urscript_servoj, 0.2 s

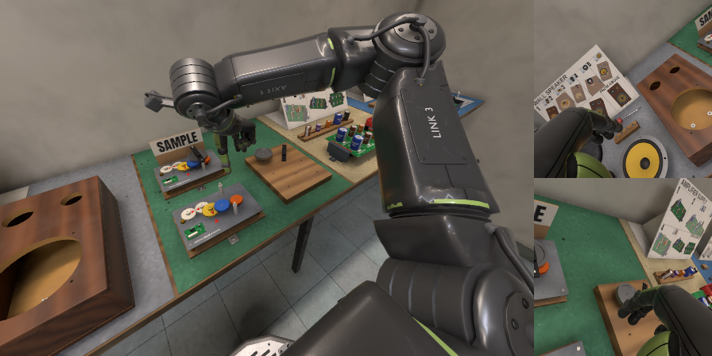R joints 126 34 -111 110 -95 100 -66, 466 -192 144, -3 -4 -100, 68 -73 1, 75, tips 15 2 124, 24 91 126, 7 92 125, -10 40 66, -22 39 59. L joints 39 125 15 112 129 -90 26, 249 347 353, 0 0 -100, -100 0 0, 96, tips 15 12 123, 21 -106 124, 4 -106 125, -13 -107 122, -28 -104 102. Torso joints 278. Base. Head -33 42. Camera 90 -44 433, 62 -40 -67, -54 -84 0
servoj([2.2010, 0.5981, -1.9314, 1.9183, -1.6579, 1.7530, -1.1550]) # right
rq_move(56) # right
set_thumb([0.015, 0.002, 0.124]) # right
set_index([0.024, 0.091, 0.126]) # right
set_middle([0.007, 0.092, 0.125]) # right
set_ring([-0.010, 0.040, 0.066]) # right
set_little([-0.022, 0.039, 0.059]) # right
servoj([0.6763, 2.1901, 0.2577, 1.9469, 2.2474, -1.5762, 0.4545]) # left
rq_move(0) # left
set_thumb([0.015, 0.012, 0.123]) # left
set_index([0.021, -0.106, 0.124]) # left
set_middle([0.004, -0.106, 0.125]) # left
set_ring([-0.013, -0.107, 0.122]) # left
set_little([-0.028, -0.104, 0.102]) # left
set_torso([0.278])
set_base([0.000, 0.000, 0.0000])
set_head([-0.5751, 0.7367])

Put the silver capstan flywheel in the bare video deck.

servoj([2.1705, 0.6137, -1.9747, 1.7839, -1.6618, 1.7977, -1.0893]) # right
rq_move(57) # right
set_index([0.024, 0.092, 0.126]) # right
set_little([-0.022, 0.039, 0.060]) # right
set_base([0.000, 0.000, -0.0001])
set_head([-0.5723, 0.7372])
